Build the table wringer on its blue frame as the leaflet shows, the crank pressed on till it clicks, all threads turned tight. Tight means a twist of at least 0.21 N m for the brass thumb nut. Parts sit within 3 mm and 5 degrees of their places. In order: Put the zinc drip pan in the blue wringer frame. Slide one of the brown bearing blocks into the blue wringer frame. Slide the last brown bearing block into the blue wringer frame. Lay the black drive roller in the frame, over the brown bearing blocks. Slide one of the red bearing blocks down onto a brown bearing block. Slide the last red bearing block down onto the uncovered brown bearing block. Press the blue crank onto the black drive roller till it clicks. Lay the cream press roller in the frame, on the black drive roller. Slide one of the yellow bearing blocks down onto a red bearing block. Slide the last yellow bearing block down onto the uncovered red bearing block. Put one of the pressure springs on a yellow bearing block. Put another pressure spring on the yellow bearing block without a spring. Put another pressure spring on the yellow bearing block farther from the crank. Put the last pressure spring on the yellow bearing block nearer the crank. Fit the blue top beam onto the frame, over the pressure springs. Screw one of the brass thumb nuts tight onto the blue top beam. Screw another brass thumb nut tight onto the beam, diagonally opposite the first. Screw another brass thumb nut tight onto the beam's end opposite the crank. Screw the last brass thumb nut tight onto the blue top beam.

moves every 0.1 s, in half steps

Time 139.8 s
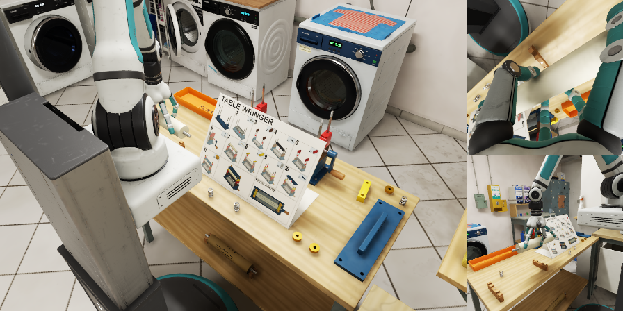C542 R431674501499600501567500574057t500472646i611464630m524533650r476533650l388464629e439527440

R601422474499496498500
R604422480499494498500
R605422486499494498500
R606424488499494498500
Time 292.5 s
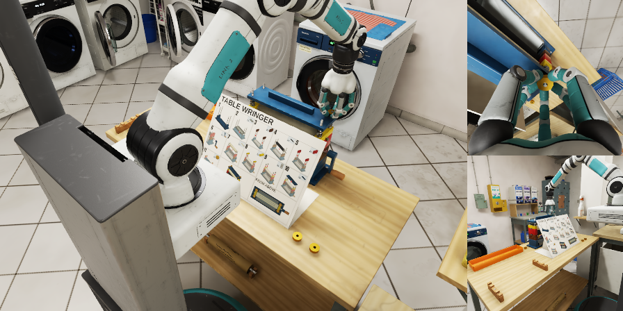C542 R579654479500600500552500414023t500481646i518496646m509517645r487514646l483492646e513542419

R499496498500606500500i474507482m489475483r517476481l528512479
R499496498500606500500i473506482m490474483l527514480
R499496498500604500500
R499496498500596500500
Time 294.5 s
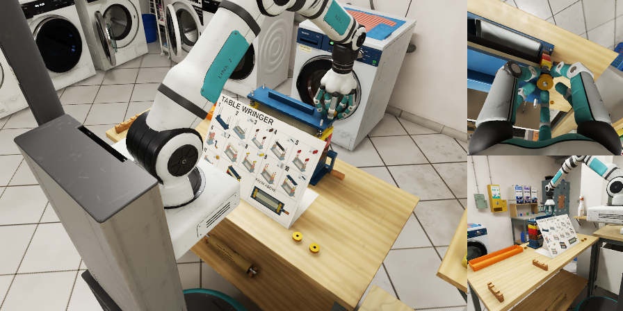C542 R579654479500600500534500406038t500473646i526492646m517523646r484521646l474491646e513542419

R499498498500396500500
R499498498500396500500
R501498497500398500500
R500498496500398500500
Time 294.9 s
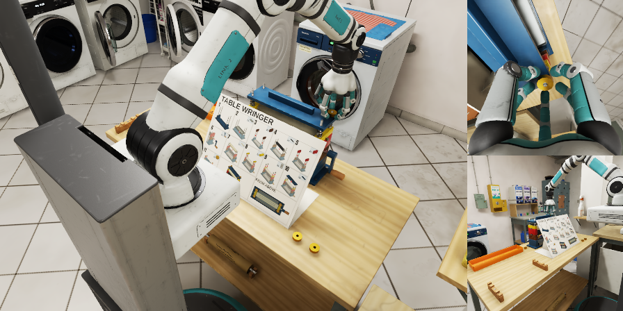C542 R579654479501600500586500449039t500473646i526492647m516522647r484522646l474491647e513542419

R498498496500398500500
R499498498500398500500
R499498498500398500500
R499500498500398500500
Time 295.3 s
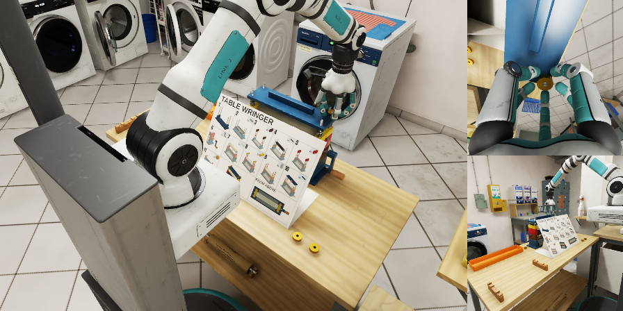C542 R579654479500600500597499523039t500473646i526492647m516522647r484522646l474491647e513542418

R501498497500398500500
R501498497500396500500
R499498498500396500500
R498498496500398500500
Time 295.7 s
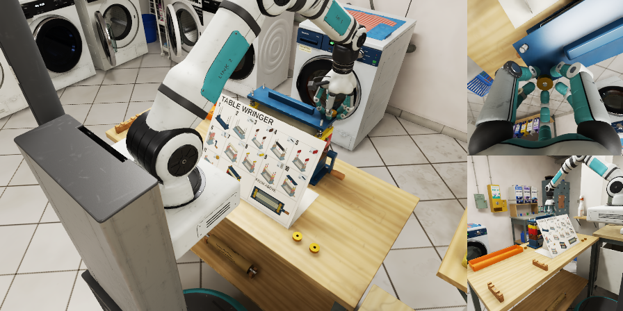C542 R579654479500600501553500585039t500473646i526492647m516522647r484522646l474491647e513542419

R498498496500398500500
R499498498500398500500
R499498498499398498500
R501498497499398498500
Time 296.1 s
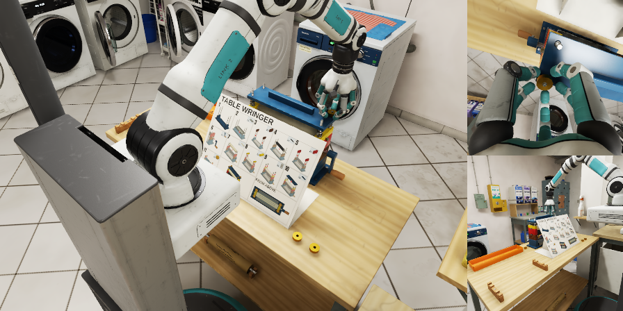C542 R579654479500600500479500598039t500473646i526492647m516522647r484522646l474491647e513542419

R501498497500396500500
R499498498500396500500
R498498496500398500500
R498498496500398500500
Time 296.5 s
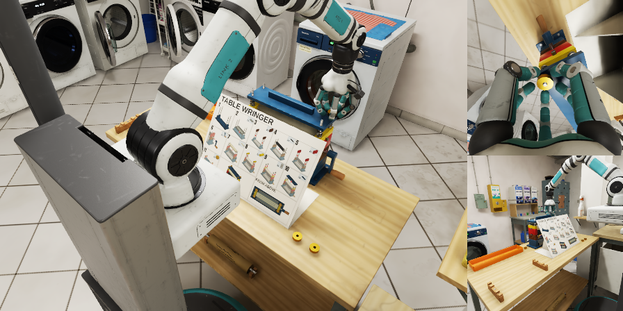C542 R579654479500600500412500547039t500473646i526492647m516522647r484522646l474491647e513542419

R501498497500398500500
R499498498500398500500
R499498498500402500500
R499498498500414500500
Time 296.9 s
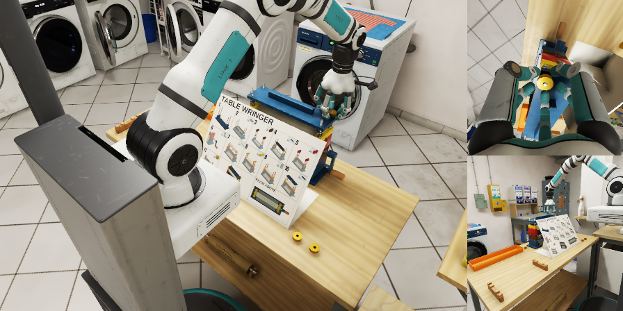C542 R579654479500600500404500473039t500473646i526492647m516522647r484522646l474491647e513542419

R500498496500438500500
R500498496502470499500
R499498498502492499500
R499498498
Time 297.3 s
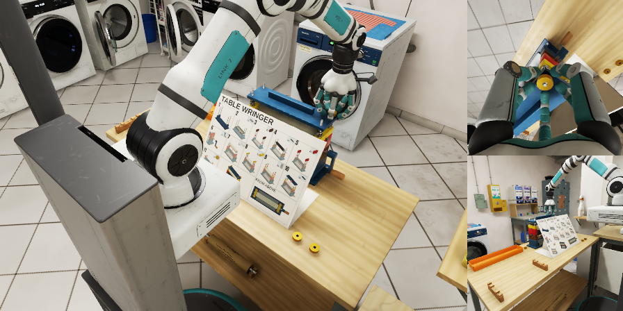C542 R579654479500600500415500447039t500473646i526492647m516522647r484522646l474491647e513542419

hold
Rt500502500i496501499m498498500r502498500l503501500
R499498498500502500500t500504500i494502499m497496500r503497500l505502500
R499498498500504500500i495502500m497496500r503497500
R498498496500506500500t500504500i496501500m497496500r503496500l505502500
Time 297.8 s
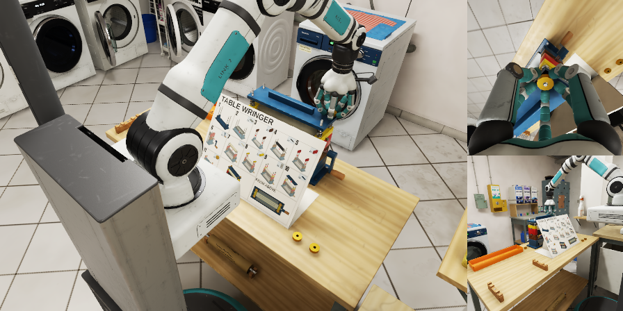C542 R579654479500600500415500448032t500476646i522493646m514519647r486520646l477493647e513542419

R500498496500514500500t500504500i496501500m497496500r502496500l505502500
R501498497500534500500t500504500i495502500m497496500r502496500l505501500
R499498498500560500500t500502500i500500499m499499499r503496500l501500499
R499500498500584500500t500502499i495502498m496495497r502497498l506501497
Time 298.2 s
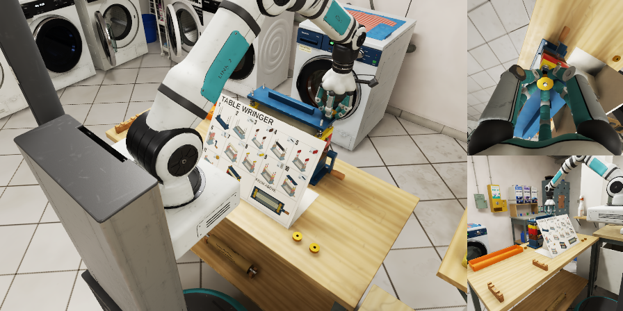C542 R579654479500600500404500472026t500479647i520493647m513517648r488517647l480494648e513542419

R499500498500598500500t500510495i484505491m489486491r509488492l517505491
R500498496500604500500t500518489i474509483m483478483r514480484l527508483
R500498496500606500500t500520488i471510480m481476480r516477481l530509480
R498498496502606499500i472509481l529509480
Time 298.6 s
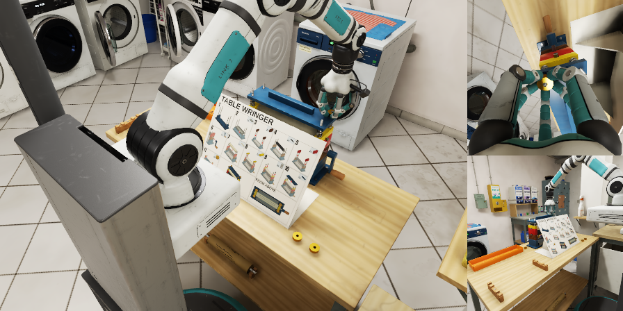C542 R579654479500600500411500546023t500481646i518494646m512516646r489515646l482494646e513542419

R498496496502606499500
R499496498501606502500l528510481
R499496498501604502500m482477481r516478482
R498496496500604500500
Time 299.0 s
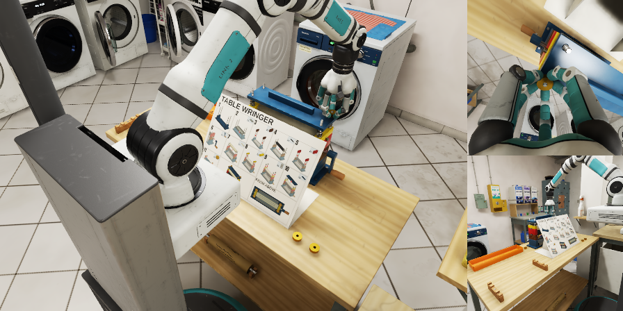C542 R579654479500600500471500596022t500481646i518494646m512515646r489515646l482494646e513542419

R498496496500606500500
R499496498500606500500
R499496498500606500500
R499496498500604500500l528511481
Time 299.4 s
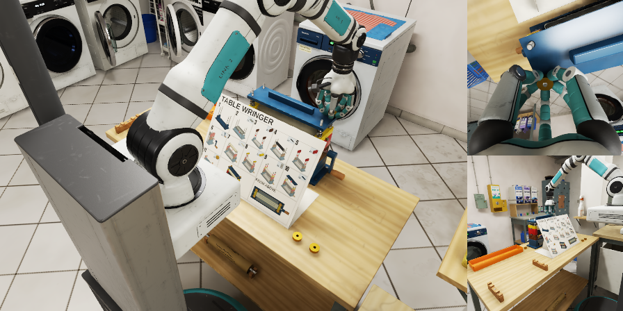C542 R579654479500600500539500592022t500481646i518494646m512515646r489515646l482494646e513542419

R499498498500604500500
R499498498500606500500
R499496498502606499500
R499496498502606499500
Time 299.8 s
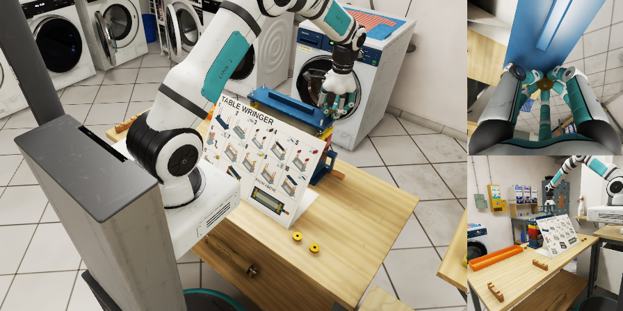C542 R579654479500600500593500537022t500481645i518494646m512515646r489515646l482494646e513542419

R499498498500606500500
R499498498500604500500
R499496498500604500500
R499496498502606499500
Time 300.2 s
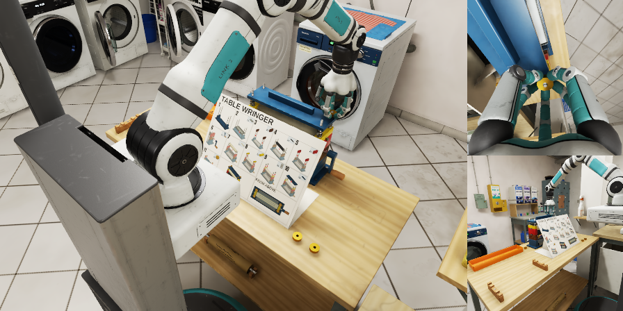C542 R579654479500600500587500451022t500481645i518494646m512515646r489515646l482494646e513542419

R499498498502606499500
R499498498500606500500
R499496498500606500500i472507482m480478481r515477482l527512481
R499498498500604500500
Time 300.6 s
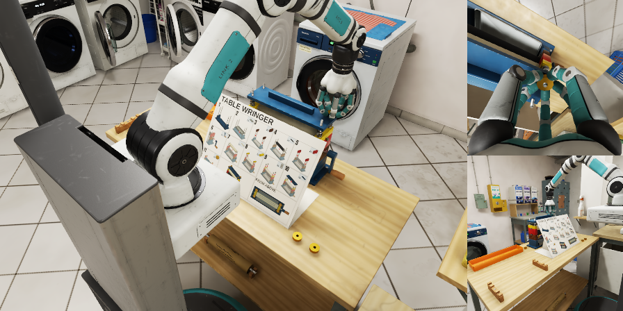C542 R579654479500600500526500403022t500481645i518494646m512515646r489515646l482494646e513542419

R499498498502604499500
R499498498502602499500
R499498498500592500500
R499498498500574500500
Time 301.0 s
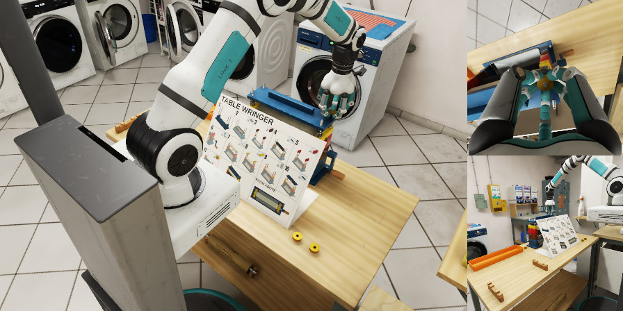C542 R579654479500600500454500411022t500481645i518494646m512516646r489515646l481495646e513542419

R499498498500540500500
R499496498500512500500
hold
hold
Rt500513493i480506488m486484488r511483489l520508488
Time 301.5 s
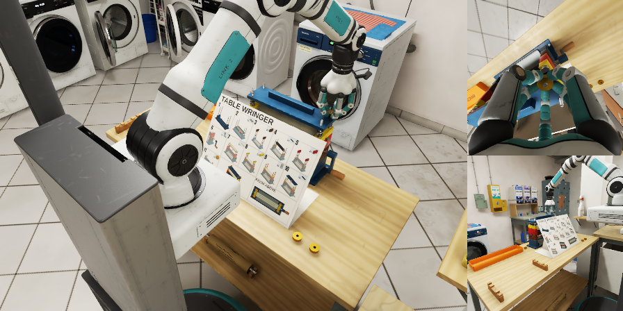C542 R579654479500600500439500421022t500481645i518494646m512516646r489515646l481495646e513542419

R499498498500496500500t500504498i494502497m495495497r503495497l506503497
R499498498500494500500t500499500i500499500m500501500r500501500l499500500
R498498496500490500500
R498498496500468500500t500499500i500499500m500500499r500500499
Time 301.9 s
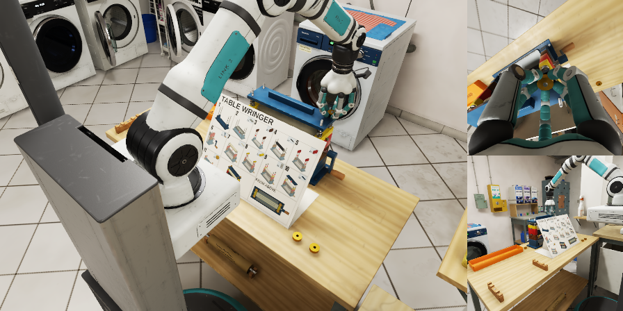C542 R579654479500600500442500418026t500479646i520494647m513518647r488517646l480494647e513542419

R499498498500438500500i500499499m500500499r500500499l500500499
R499498498500416500500t500497499i502499499m502502499r498502499l497500499
R499498498501404502500t500494500i506497499m504505500r496506500l493498499
R500498496501400502500i507497499r495507500l493498500
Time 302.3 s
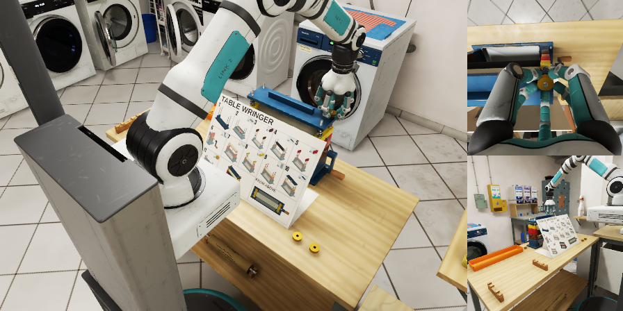C542 R579654479500600500487500401030t500477645i522493646m514519646r487518645l478494646e513542419

R500500496500398500500i505498501r497505501l496498501
R499498498502398499500i502500501m500501500r499502501
R499498498500398500500r500500501
R500498496500398500500
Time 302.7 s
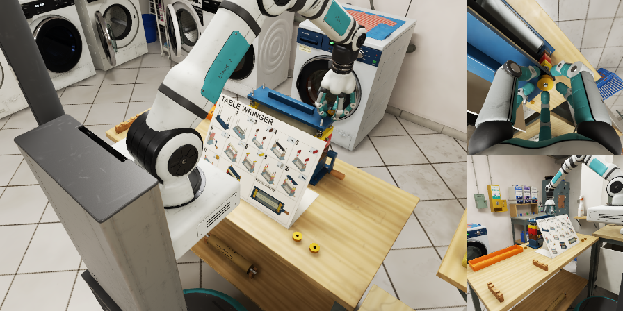C542 R579654479500600500567500426040t500473646i527491647m517523647r483524647l473491647e513542419

R501498497500398500500
R499498498500398500500
R499498498500398500500
R499498498500398500500
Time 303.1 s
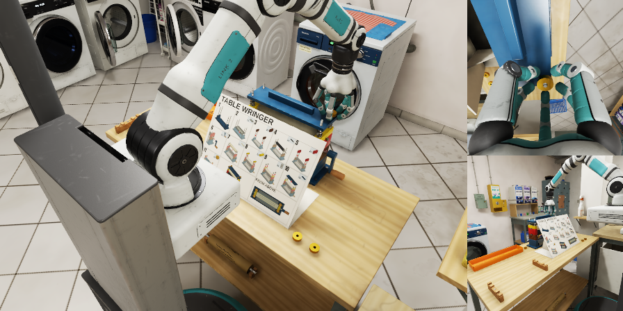C542 R579654479500600500600500493040t500473646i527491647m516523646r484523647l473491647e513542419

R501498497500398500500
R498498496500398500500
R498498496500398500500
R499498498500398500500
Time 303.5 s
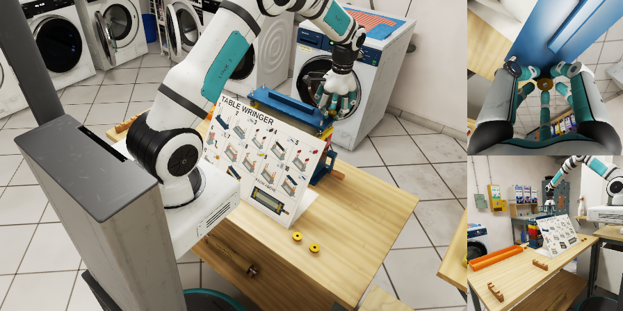C542 R579654479500600500576500565040t500473646i527491647m516523646r484523647l473491647e513542419

R501498497500398500500
R501498497500398500500
R499498498500398500500
R499498498500398500500
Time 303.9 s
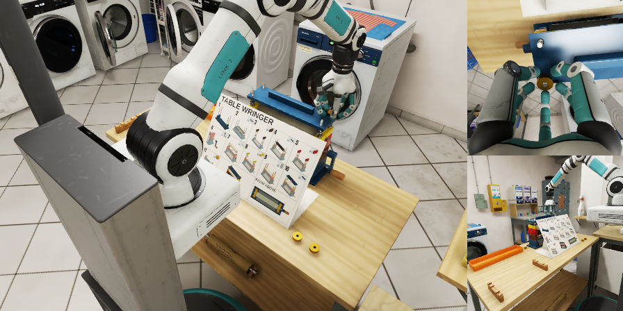C542 R579654479500600500509500600040t500473646i527491647m516523646r484523647l473491647e513542419

R498498496500398500500
R500498496500398500500
R501498497500398500500
R499498498500398500500
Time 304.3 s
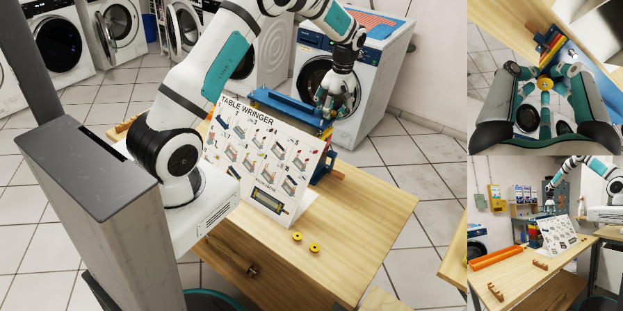C542 R579654479500600500437500578040t500473646i527491647m516523646r484523647l473491647e513542419

R499498498500398500500
R499498498500398500500
R498498496500406500500
R498498496502420499500
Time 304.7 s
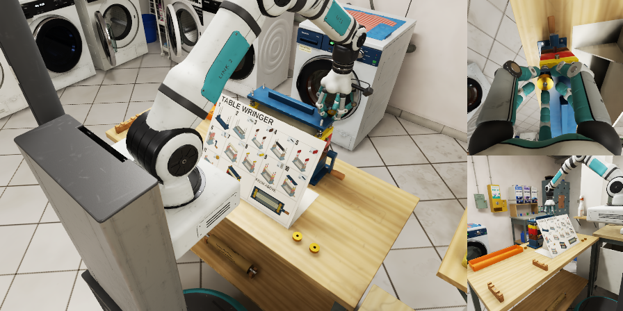C542 R579654479500600500403500523040t500473646i527491647m516523646r484523647l473491647e513542419

R499498498502448499500
R501498497500478500500
hold
hold
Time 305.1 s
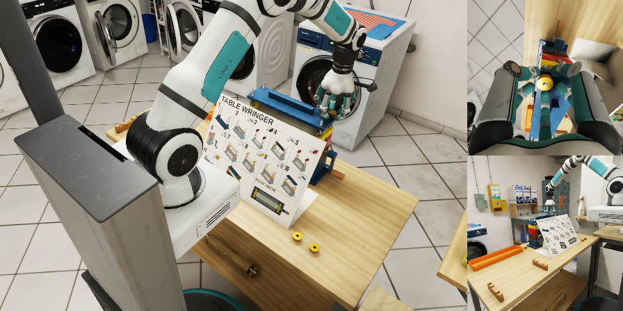C542 R579654479500600500400500491040t500473646i527491647m516523646r484523647l473491647e513542419

R499498498500502500500i499500500r500499500l501500500
R498498496500504500500t500503501i496501500m498497500r502496500l505501500
R498498496500506500500t500504501i495502500m497496500r503496500
R499498498500508500500t500504500i495502500r503496500l506502500
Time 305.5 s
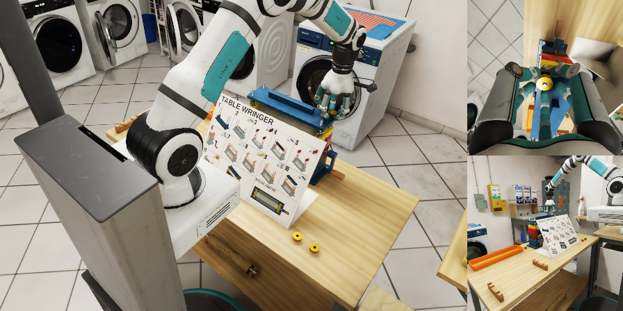C542 R579654479500600500400500493035t500475647i524492647m515521647r485521647l476492647e513542419

R499498498500526500500t500506500i495502500m497496500r503496500l506502500
R501498497500548500500t500506500i495502500m497496500r503496500l506502500
R501498497502574499500t500501500i495502500m497496500r503495500l506502500
R498500496500594500500t500499499i499500499m497496500r501499499l501500499
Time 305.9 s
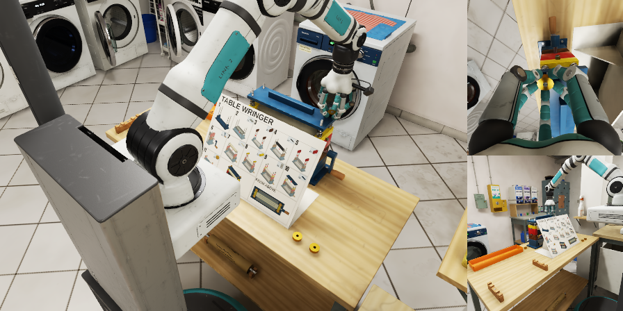C542 R579654479500600500402500519027t500479647i521493647m513517647r487518647l480494648e513542419

R498500496500604500500t500508496i490503494m494492495r506492494l510503494
R499500498500606500500t500517492i480507487m488484488r512483487l522506486
R499498498500606500500t500523488i471511480m483477480r518476481l531509479
R499496498500604500500r517476481
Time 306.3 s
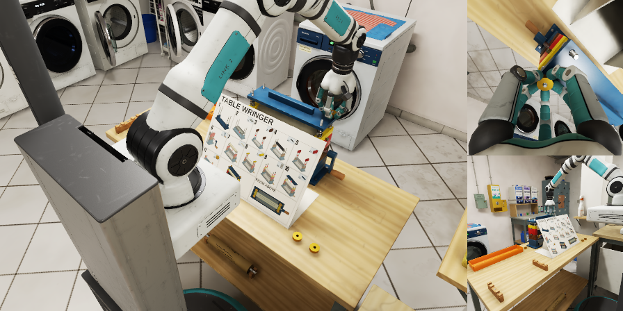C542 R579655479500600500443500582023t500481646i518492646m512515646r488516646l481495647e513542419

R499496498500604500500
R499496498502606499500t500520488i474512482m482478481l530506480
R499496498502606499500
R499496498501604502500
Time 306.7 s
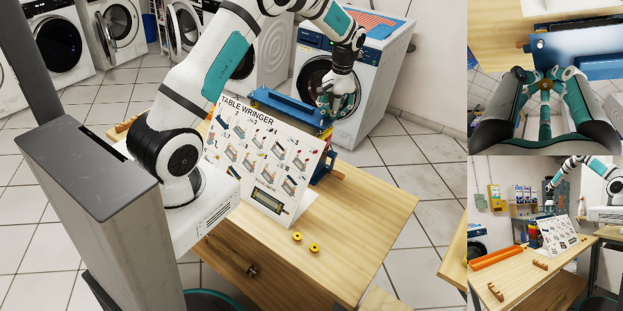C542 R579655479500600500529500596022t500482646i518492646m511515646r488516646l482496646e513542419

R499496498501604502500
R499496498500606500500
R499496498500606500500
R499496498500606500500i474513482r518477482l530505480
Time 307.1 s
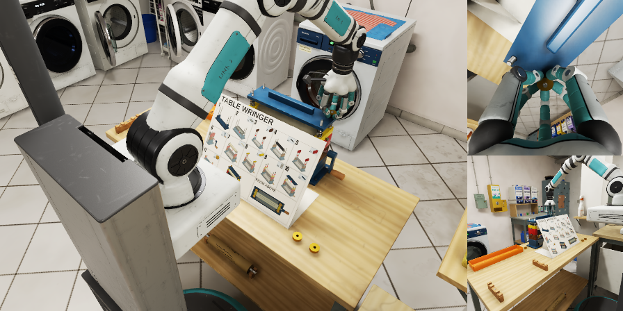C542 R579655479500600500588500547022t500482646i518492646m511515646r488516646l482496646e513542419

R499496498502606499500
R499496498502604499500
R499496498500604500500
R499496498500606500500
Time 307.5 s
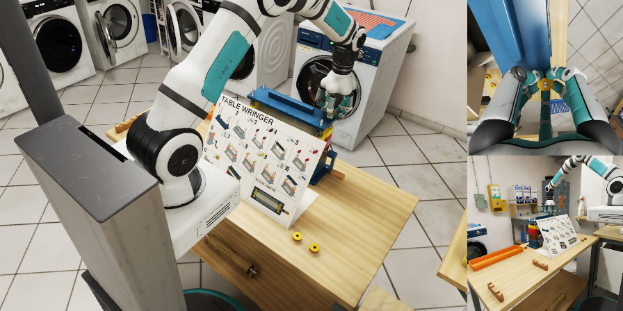C542 R579655479500600500598500480022t500482646i518492646m512515646r490516646l482497646e513542419

R499496498500606500500t500521487i474516481m480480481r516476481l530503480
R499496498500604500500r514475481l530501480
R501496497500596500500i475518481m477481481r512474482l530499481
R501496497500586500500i475519481m476482481l531497481
